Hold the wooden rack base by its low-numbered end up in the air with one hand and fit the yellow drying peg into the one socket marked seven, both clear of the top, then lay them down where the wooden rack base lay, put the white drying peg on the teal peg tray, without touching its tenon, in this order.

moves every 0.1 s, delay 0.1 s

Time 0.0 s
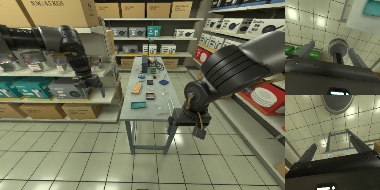C539 R540594303500600500400500501110e594492296 L427588356500600500600500499110e393505305

hold
B503500497
B512500488
B523500477
B535499466
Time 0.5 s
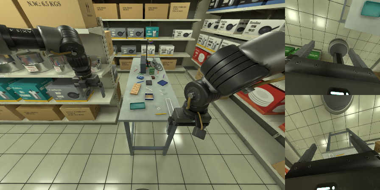C539 R540594303500600501400500501110e593492297 L427588356500600501600500499110e392506303

R502502505 L503503506 B544498456
R503502504 B552498449
L503500502 B559497443
B563496438
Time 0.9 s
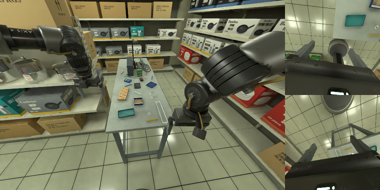C539 R540594302500600500400500502110e592492295 L428588356500600500600500498110e392506299

B564496438
B564496439
B561497442
B557497445
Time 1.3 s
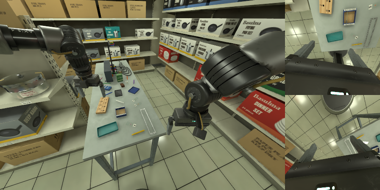C539 R540594302500600500400500502110e594492295 L428589356500600500600500498110e394505305

B549498452
B541498460
B531499470
L499498496 B520499481
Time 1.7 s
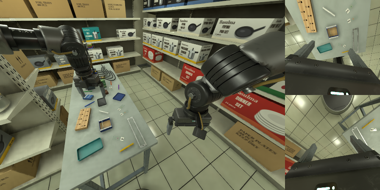C539 R540594302499600500400499502110e593492294 L427589356500600499600500498110e393505303

R498499497
L497498495
hold
hold
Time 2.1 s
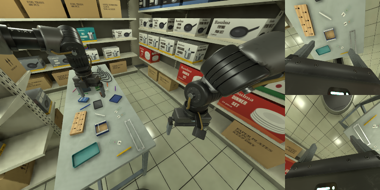C539 R540594303500600500400500502110e594492297 L427588356500600500600500499110e394505306

R501500502
hold
hold
hold
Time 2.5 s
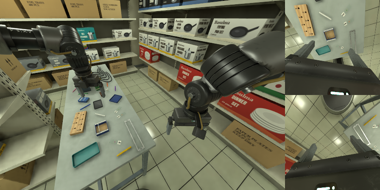C539 R539594302500600500400500501110e593492296 L427588356500600500600500498110e393505305

hold
R496502505499506503497 L495504501
R491505512497513506492 L491510504501499500500
R486508519494519509500 L486517507501497500500
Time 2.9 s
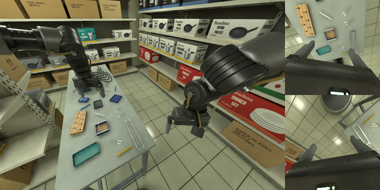C539 R538595305496600499401496510102e595494298 L425590357500600500600500499110e392507306

R482510522492524511494 L481520508502496501500
R479510524490527512500 L476523509502496501500
R479510524489527512495e512527514 L474524509502497501500
R479509524487527511500 L473524510502496500500
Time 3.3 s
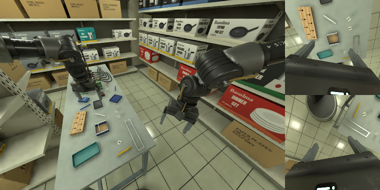C539 R530599314478597490412485546091e601505304 L416599360499600503600501504110e387513306

R479509525486527510495 L473524511503496500500e484523502
R479509525485527510500 L472525510503496501500
R479509526484526510494 L472525510503496501500
R479509525482525509500 L473524510502496500500e487523501
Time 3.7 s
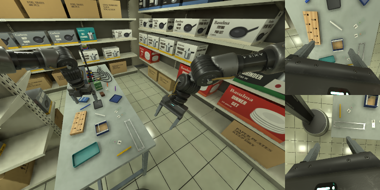C539 R521602325459589481438488578080e604518309 L405609364498600506600501510110e381521307

R480509525481524508495 L473524510502496500500e487525501
R479509525480523508500 L473525510503496501500
R479508525479523507494 L473525510503496501500
R480508525477522507500 L473525510503496500500
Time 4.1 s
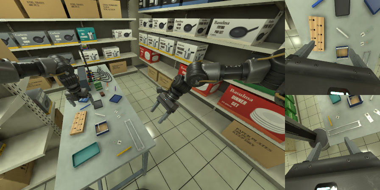C539 R512606336441576473472512595069e603532315 L393621369497600509599501516110e377531307

R480508525477521507495 L473525510502496500500e492524501
R480508525475520506500 L473526510502496501500e493526501
R480508526474519505494 L474526510503496501500e494525501
R480508526474517505500 L474526510503496500500
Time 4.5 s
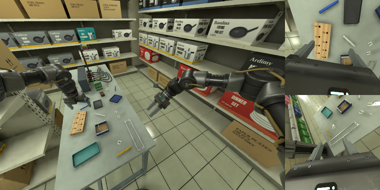C539 R505609346428561467493541591058e598547320 L383630373496599512598501521110e374540308

R480507525473516505495 L475527509503496500500
R480507525472515504500 L477528508503496500500
R481507525472513504495 L479528508503496500500
R482507524472511503500 L483526507502497500500
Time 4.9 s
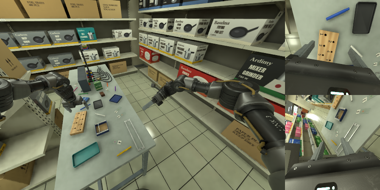C539 R497612356418542462507573568048e587562324 L373642376496599515596500527110e374549309

R483507522474510503500 L488523505502497501500
R486505518480507502500 L493518503
R491503512486505502500 L497513501
R495500506493503501500 L500506500
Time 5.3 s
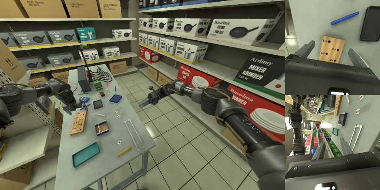C539 R491615364412527461510591541048e574570325 L370650378495598516596500529110e375555310

R499501502497501500497
R500500501499500500497 L501499500
R500500500500500500497
hold
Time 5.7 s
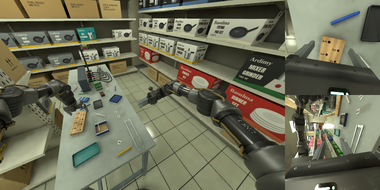C539 R491615365412526460510591539045e572571325 L370650378495598517596500529110e375556310

hold
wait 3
L500504499
L500509498
L500513498
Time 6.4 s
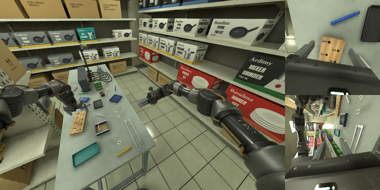C539 R491615364412527460510591539045e572571325 L370652378495598517596500529110e375557310

L500514499
L500512500
L500509500
hold
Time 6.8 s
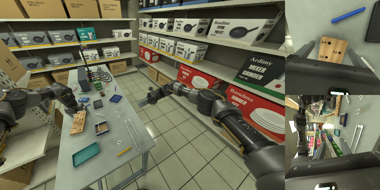C539 R491615364412527460510591539045e572571325 L370657377495598517596500529110e376560310

hold
hold
L500500500500500500460
L500500500500500500460
L500500500500500500460
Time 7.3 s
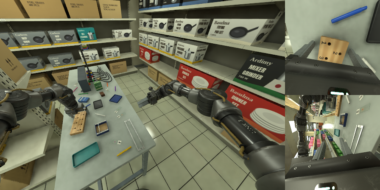C539 R491615364412527461510591539045e572571325 L370657378495598517596500529109e376561311

L500500500500500500460
L500500500500500500460
L500500499500500500490
L500500499500500500490
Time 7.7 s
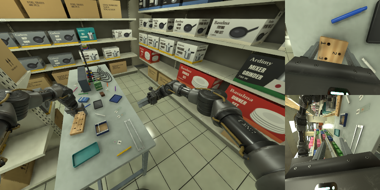C539 R491615364412527460510591539045e572571325 L370657378495598517596500529080e376561311

L500500500500500500490
hold
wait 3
L503490499500501500500
L506480498500502500500
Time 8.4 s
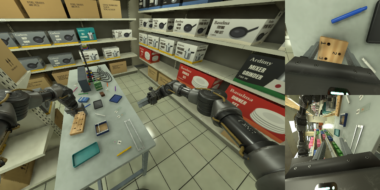C539 R491615364412527460510591539045e572571325 L370657378495598517596500529080e376560310

L515471496501506499500e490476492
L526467493502511499500e488471490
L538469490503515499500
L547473489503518499500
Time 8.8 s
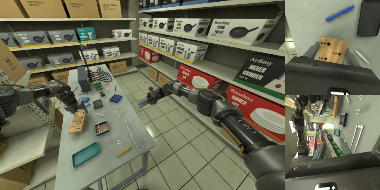C539 R491615364412527460510591539045e572571325 L378646376497598520598499518080e371550306

L550479488503520500500
L550483488504521500500
L551486488504521500500e501488499
L552487488505521501500e505487502
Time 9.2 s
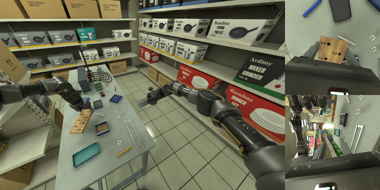C539 R491615364412527460510591539045e572571325 L398639371504596526599499490080e369545304

L551488488505520501500
L551490487505520501500
L551490488506520502500
L551491488506520502500e513493510
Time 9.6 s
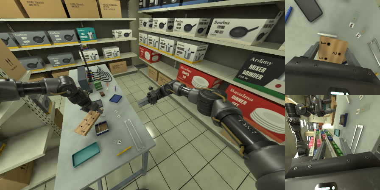C539 R491614364412527460510591539045e572571325 L421633365511594533591504459080e372541306

L551491488507520502500e517492512
L550491487507520503500
R496501498 L551490487507520504500
R491502496 L551489488507519504500
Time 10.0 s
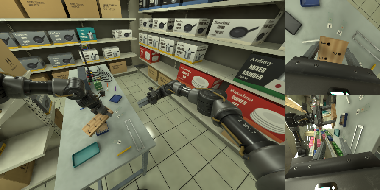C539 R491614364412527460510591539045e572571325 L439630361516591538578512438080e380539311

R485505493 L551489488507519503500e528492516
R482506492 L548490487508518504500e531491516
R480506491 L544489489508516504500e530490514
R481506492 L537489490506514503500e527492511
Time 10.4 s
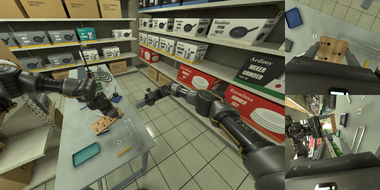C539 R484617362412527460510591539045e569573325 L459626356522588543558523422080e392536318

R485505494 L528491493505510502500e521493508
R490503496 L519493495504507502500
R494501497 L509496497
L503498499
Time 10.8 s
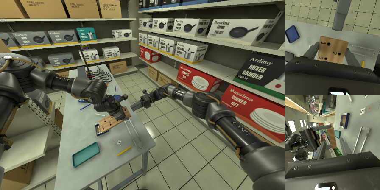C539 R479619359412527460510591539045e567575325 L470623354526585546547531417080e398534320

hold
hold
R495501498 L500500499500500501500
R489503494 L500499499
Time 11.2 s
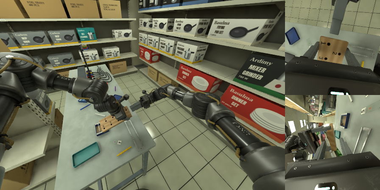C539 R477619359412527460510591539045e567575325 L470623353525585546547531417080e398534320

R481505490
R477506488
R475507488
R477506489
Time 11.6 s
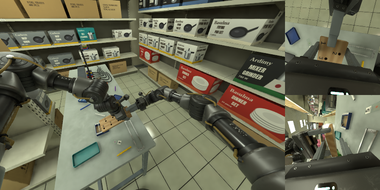C539 R468622354412527460510591539045e563578324 L470623354525585546547531417080e398534320

R482505491
R488503493
R494502496
hold
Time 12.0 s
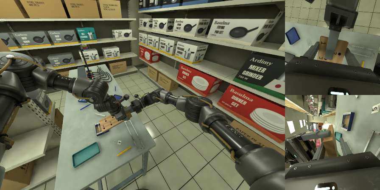C539 R464623352412527460510591539045e560580324 L470623354525585546547531417080e398534320

hold
R500499500501500500460
R500499500500500500460
R501499500500500500460
R501500500500500500465
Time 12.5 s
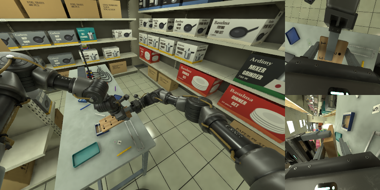C539 R464623352412527460510591539028e560580324 L470623354525585546547531417080e398534320

hold
hold
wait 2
L499499500500500500522
hold
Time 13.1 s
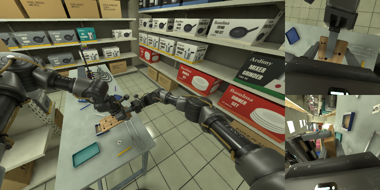C539 R464623352412527461510591540020e560580324 L470623354525585546547531417080e398534320

hold
L500499499
hold
hold
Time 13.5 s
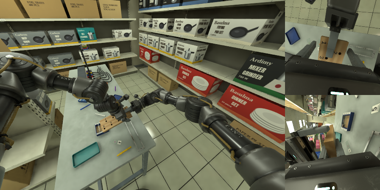C539 R464623352412527461511591540020e560580324 L470623354525585546547531417102e398534320

L499495496
L498485491
L498474481497500501490
L498467469494499502500
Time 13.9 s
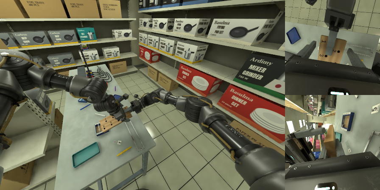C539 R464623352412527460510591540020e561580324 L470616348525587544546529416092e398529318

L499471457490498504476e513459489
L500483447486496507500
L501502444482495508478
L502521447481495508500
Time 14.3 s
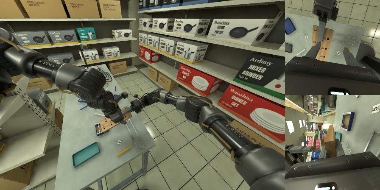C539 R464623352412527461510591540020e560580324 L469610331516594530549518415059e405515316

L502535454482496508484
L502545461485496508500e536524519
L502550469488497506493e531534519
L502553476490497505500
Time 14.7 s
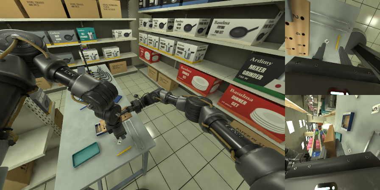C539 R464623352412527461510591540020e561580324 L470627314505599510552506415036e418524323

L501553483492498504500
L501553489494498503500
L500546493496499502500
L500533496
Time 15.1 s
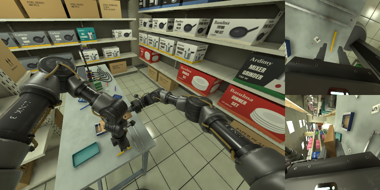C539 R464623352412527461510591540020e561580324 L470648309500600500554500416036e424544328

L500519498500500500497e503515502
R500499499 L501509499
L501502500500500500500
L500500500
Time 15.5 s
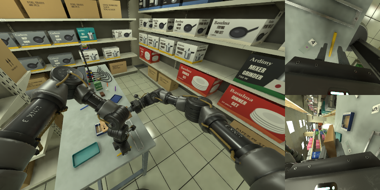C539 R464623352412527461510591540020e560580324 L471654309500600500554500416033e425548329

hold
hold
hold
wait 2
L500505500
